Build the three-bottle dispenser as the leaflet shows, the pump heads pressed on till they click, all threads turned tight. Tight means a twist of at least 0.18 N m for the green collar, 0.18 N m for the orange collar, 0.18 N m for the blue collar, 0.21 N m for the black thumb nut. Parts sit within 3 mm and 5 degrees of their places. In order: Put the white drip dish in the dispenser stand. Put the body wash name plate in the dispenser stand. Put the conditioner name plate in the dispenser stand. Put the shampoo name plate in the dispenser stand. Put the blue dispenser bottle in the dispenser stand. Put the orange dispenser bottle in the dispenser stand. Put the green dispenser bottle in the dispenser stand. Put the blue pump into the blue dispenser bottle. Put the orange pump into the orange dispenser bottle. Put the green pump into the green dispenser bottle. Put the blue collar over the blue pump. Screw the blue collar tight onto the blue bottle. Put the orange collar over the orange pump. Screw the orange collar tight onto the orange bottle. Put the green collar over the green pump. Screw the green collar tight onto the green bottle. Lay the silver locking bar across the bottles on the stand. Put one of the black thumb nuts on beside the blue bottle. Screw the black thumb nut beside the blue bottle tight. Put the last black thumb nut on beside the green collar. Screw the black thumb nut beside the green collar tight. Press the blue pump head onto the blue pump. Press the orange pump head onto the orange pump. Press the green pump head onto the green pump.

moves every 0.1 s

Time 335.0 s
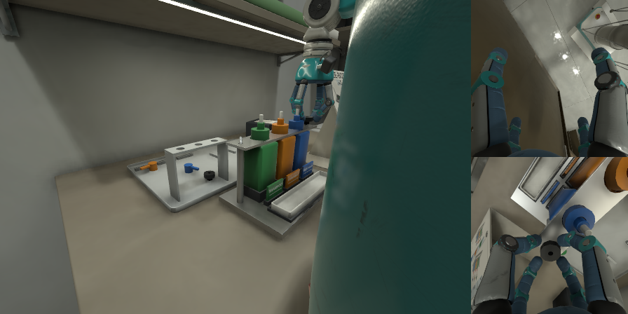C522 R543519370498600499434499575033t500477623i523500623m500523623r477500624e599442328 L392486174500600500549500587126t500573623i573500623m500427623r427500623e422452111 E440520

R501499500501502500500t500504500i496500500m500495500r505500500
R501499500501503500500t500505500i495500500r506500500
R500498500500504500500t500505500i495500500m500495500r506500500
R500498499499508500500t500505500i494500500r506500500
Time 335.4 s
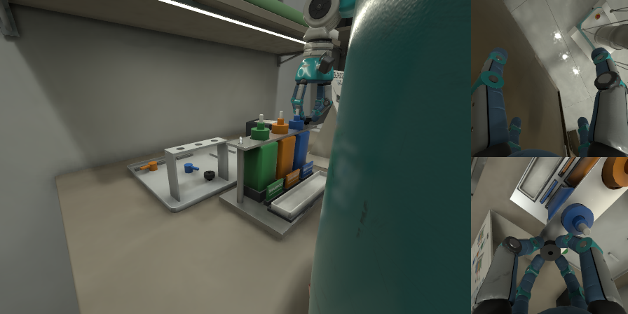C522 R543519370498600499438499579025t500482623i519500624m500520624r482500624e600442327 L392486174500600500549500587126t500573623i573500623m500427623r427500623e422452111 E440520

R500499499499525500500t500505500i499500500m500499500r506500500
R501499499499544500500t500502500i498500499m500497499r503500499e498498500
R500499499499553500500t500506497i489500495m500488495r511500494
R500499499499555500500t500511494i480500490m500480490r519500489
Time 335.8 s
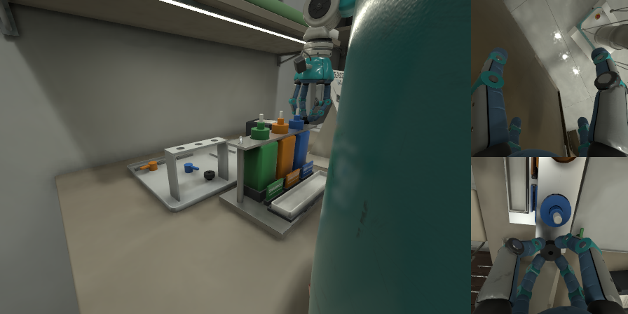C522 R543519369498600499498501600022t500484623i518500624m500519624r483500624e599441327 L392486174500600500549500587126t500573623i573500623m500427623r427500623e422452111 E440520

R500499499499555500500t500511494r518500490e497496500
R500499499499555500500i482500491
R500498500499554500500t500512493i480500489m500480489r519500489
R500498500499554500500r520500489
